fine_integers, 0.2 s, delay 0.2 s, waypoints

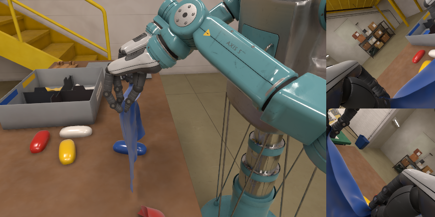R 489 -15 265, 18 4 -98, 96 20 19, 0, tips 13 40 125, 25 46 124, 3 52 127. L 512 181 280, 21 -4 -98, -96 20 -21, 0, tips 13 -39 125, 20 -50 125, 4 -49 125. Base. Camera 489 628 510, -13 -87 -48, -99 15 0
48928,-1451,26483,19040,23383,2228,0,1285,3970,12486,2471,4569,12419,309,5158,12661,51168,18102,28004,-18825,23278,-2461,0,1338,-3918,12477,1963,-4963,12531,367,-4877,12458,0,0,0

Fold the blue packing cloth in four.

51236,-4181,30230,18910,23608,2061,0,1716,6094,11664,1916,3523,11924,487,4339,12235,52457,15406,30540,-18654,23358,-2534,33,1715,-6025,11625,1943,-3596,11985,438,-4356,12170,-1,29,-4
